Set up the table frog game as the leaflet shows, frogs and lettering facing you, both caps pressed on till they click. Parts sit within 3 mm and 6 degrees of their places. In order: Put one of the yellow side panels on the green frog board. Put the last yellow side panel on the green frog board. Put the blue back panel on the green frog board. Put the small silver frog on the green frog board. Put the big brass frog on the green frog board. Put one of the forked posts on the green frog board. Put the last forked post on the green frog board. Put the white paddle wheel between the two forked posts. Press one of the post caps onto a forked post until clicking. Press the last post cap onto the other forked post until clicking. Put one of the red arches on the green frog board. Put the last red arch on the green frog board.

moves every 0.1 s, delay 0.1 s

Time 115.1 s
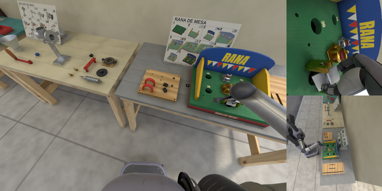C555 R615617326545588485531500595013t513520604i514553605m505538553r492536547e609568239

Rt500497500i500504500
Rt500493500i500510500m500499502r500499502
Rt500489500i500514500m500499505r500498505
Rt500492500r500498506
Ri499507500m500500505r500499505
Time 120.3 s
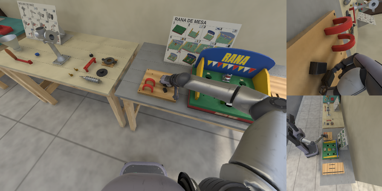C555 R535631364524588540414500551020t513516604i513562605m505536562r492534556e589566282

Rt500504500i500496500
Rt500504500i500496500
Rt500504500i500496500
Rt500501500i500499500
Rt500506499i501494499m500500499r500500499
Rt500510497i501490497m500500497r500500497
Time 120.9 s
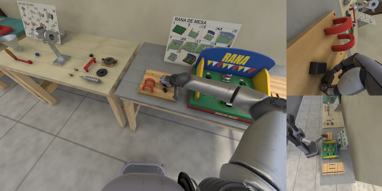C555 R535631364524588541414500551015t513520605i513559605m505536562r492534555e589566282

Rt500511497i501489497
Rt501512497i501488497m500500497
R499494499m500500497r500500498
R499486499r500500498
R505475496501504500500m500500497r500500498e508493491
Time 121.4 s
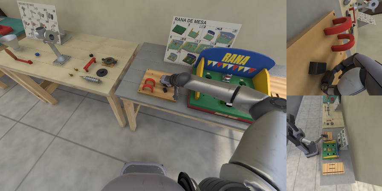C555 R535630364524588540414500551013t513521604i513557605m506537557r492534552e589565282

R514466491502509499500e514491484
R525462486503515498500m500500497r500500498e520491476
R532464482504519497500
R537470480505522496500
R539476479505523495500m500501499r500501498
